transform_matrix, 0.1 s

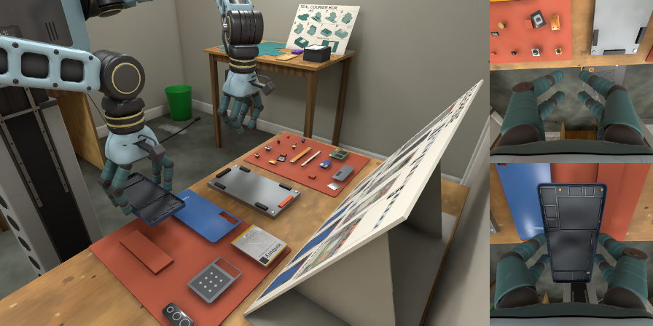R 417 -37 66, 0 0 -100, -17 -99 0, 71, tips 19 -42 131, 19 44 131, -19 44 131, -19 -43 131. L 455 255 102, -8 2 -100, -21 -98 0, 21, tips 19 18 131, 19 -18 131, -19 -18 131, -19 18 131. Base. Camera 825 -336 405, -45 73 -51, 86 51 -2
right matrix: 0.985 -0.172 -0.002 0.417 -0.172 -0.985 0.004 -0.037 -0.002 -0.004 -1.000 0.066; gripper: 0.071; thumb: 0.019 -0.042 0.131; index: 0.019 0.044 0.131; middle: -0.019 0.044 0.131; ring: -0.019 -0.043 0.131
left matrix: 0.974 -0.210 -0.081 0.455 -0.209 -0.978 0.021 0.255 -0.084 -0.004 -0.996 0.102; gripper: 0.021; thumb: 0.019 0.018 0.131; index: 0.019 -0.018 0.131; middle: -0.019 -0.018 0.131; ring: -0.019 0.018 0.131
base: 0.000 0.000 0.000

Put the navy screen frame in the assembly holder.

right matrix: 0.985 -0.172 -0.004 0.420 -0.172 -0.985 0.003 -0.036 -0.004 -0.003 -1.000 0.065; gripper: 0.056; thumb: 0.019 -0.031 0.130; index: 0.019 0.026 0.130; middle: -0.019 0.026 0.130; ring: -0.019 -0.026 0.130
left matrix: 0.974 -0.210 -0.085 0.459 -0.209 -0.978 0.020 0.256 -0.087 -0.002 -0.996 0.100; thumb: 0.019 0.019 0.131; index: 0.019 -0.019 0.131; middle: -0.019 -0.019 0.131; ring: -0.019 0.019 0.131
base: 0.029 0.020 0.008
